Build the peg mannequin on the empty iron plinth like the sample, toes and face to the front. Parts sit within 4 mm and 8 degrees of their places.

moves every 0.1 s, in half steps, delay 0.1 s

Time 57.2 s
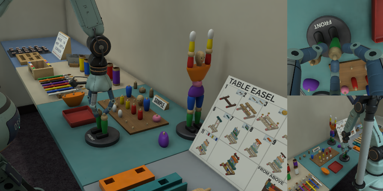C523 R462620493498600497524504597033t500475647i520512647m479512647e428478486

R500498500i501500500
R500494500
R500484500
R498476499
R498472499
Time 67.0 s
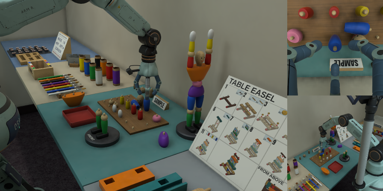C523 R508624545500600500504500600051t500467647i529517647m471517646e445512510

R500538500t500506500i495497500m504498500
R500532500t500506500i495497500m504498500
R500522500t500506500m504498500
R500510500t500506500i495497500m504498500
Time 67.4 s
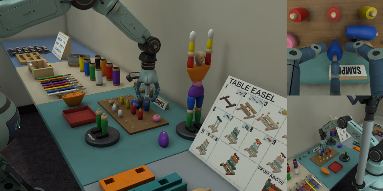C523 R508632545499600500504500600038t500474647i523514647m475514646e447517511

Rt500506500i495497500m504497500
Rt500506500i495497500m504497500
Rt500506500i495497500m504497500
Rt500502499i498499499m501500500
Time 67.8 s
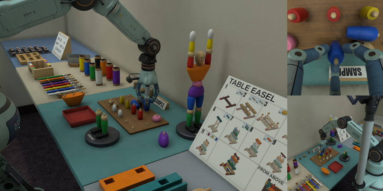C523 R508633545500600500504500600028t500480647i519511647m479512647e447518511

Rt500504498i494497497m505497498
Rt500508496i490494495m509495496
Rt500509495i488493494m512493494
Rt500509496
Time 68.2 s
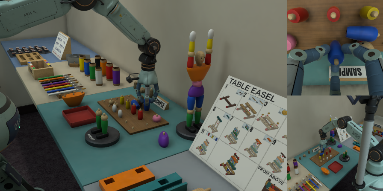C523 R508633545500600500504500600026t500482647i518511647m480512647e447518511

hold
Rt500508497
hold
R500498500
R500486500
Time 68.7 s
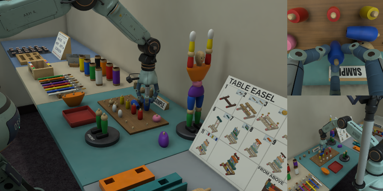C523 R508633545500600500504500600025t500482646i518510646m480511646e447518511

R498472499
R493450489
R483432474
R465422449
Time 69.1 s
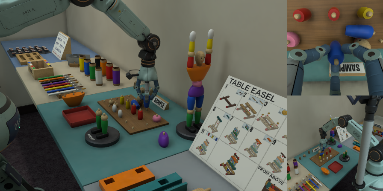C523 R507627544500600500504500600025t500482646i518510646m480511646e445513510

R449422428
R441428414
R436438409
R435442406
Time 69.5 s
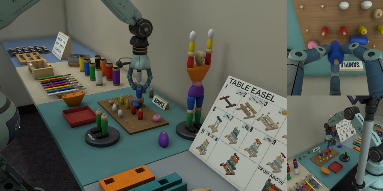C523 R497610530500600500504500600025t500482646i518510646m480511646e437492501

R436446404
R435452400
R433458398
R435474398
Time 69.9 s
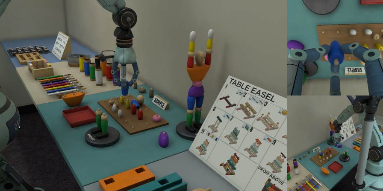C523 R483598509501600500504500600025t500482646i518510646m480511646e424475488

R439492399
R453518416i489495495
R467538437
R484540466
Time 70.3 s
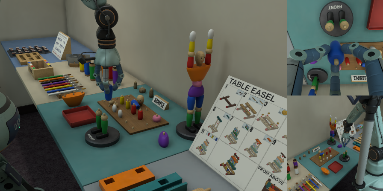C523 R470597489500600500504500600025t500482646i518510646m480511646e415468479

R493530487
R499516497t500507497i490496496m509495496
Rt500505498i492497497m507496497
hold
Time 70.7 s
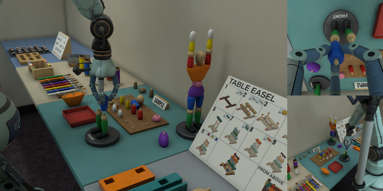C523 R468603484500600500504500600025t500482646i518510646m480511646e418470478

hold
R500502500503500499500m508496497
R498506499507500498500
R499508497507500498500
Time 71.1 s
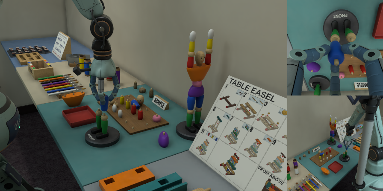C523 R468603484500600500504500600026t500482646i518511647m480512646e418470478

R499510497
R500510500
R500510500
R500508500
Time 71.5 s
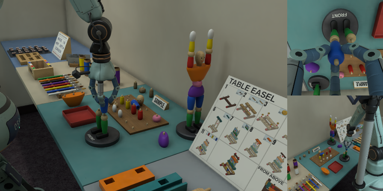C523 R468605484501600503503497600026t500482646i518511647m480512646e419470477

R500508500
R500508500
R500510500
hold
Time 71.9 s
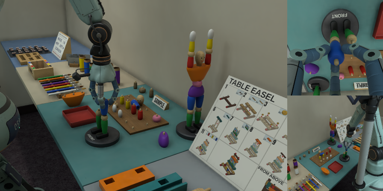C523 R468607484501600503503497600026t500482646i518511647m480512646e421471478

R500502500
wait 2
Rt500503499i496498498m504498498
Rt500501500i499500500m501500500
Rt500498500i502501500m498501500
